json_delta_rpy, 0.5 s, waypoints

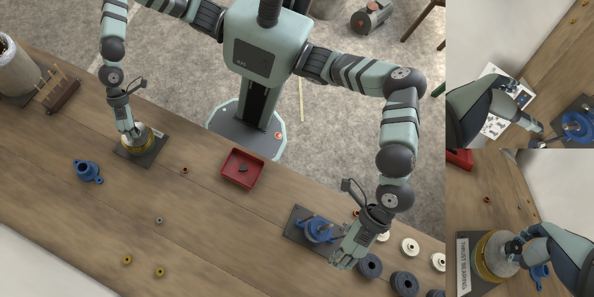R 520 -242 111, 0 1 -100, 78 62 0, 24, tips 13 21 104, 20 57 105, 5 57 105, -8 36 48. L 567 448 244, -1 1 -100, -100 0 1, 81, tips 13 10 103, 18 -89 104, 3 -89 105, -11 -90 102. Base. Camera 765 198 994, -35 -16 -92, -47 88 3

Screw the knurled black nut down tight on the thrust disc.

{"right": {"position": {"x": -0.9, "y": 1.8, "z": 0.0}, "rotation": {"roll": 0.0, "pitch": 0.1, "yaw": -61.4}, "grip": 0.10, "thumb": {"thumb_x": 0.9, "thumb_y": 12.5, "thumb_z": -3.1}, "index": {"index_x": -0.6, "index_y": -7.2, "index_z": -1.8}, "middle": {"middle_x": 0.4, "middle_y": -6.2, "middle_z": -2.5}, "ring": {"ring_x": 0.0, "ring_y": 0.0, "ring_z": -1.0}}, "left": {"position": {"x": -0.1, "y": 0.7, "z": -0.3}, "rotation": {"roll": -0.5, "pitch": -0.3, "yaw": 0.1}}, "base": {"forward": -0.1, "left": 0.0, "turn_left": 0.0}}
